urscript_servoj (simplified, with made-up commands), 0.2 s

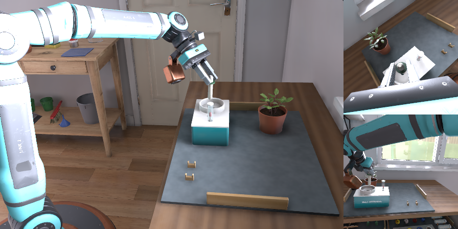R joints -58 2 101 -45 71 -91, 528 471 208, 65 -21 -73, -31 -95 0, 29. Camera 779 -525 633, -33 81 -48, 94 35 -6
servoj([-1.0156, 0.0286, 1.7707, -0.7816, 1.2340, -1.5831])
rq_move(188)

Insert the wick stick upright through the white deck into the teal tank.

servoj([-1.0400, 0.0429, 1.8246, -0.8675, 1.1751, -1.5193])
rq_move(200)
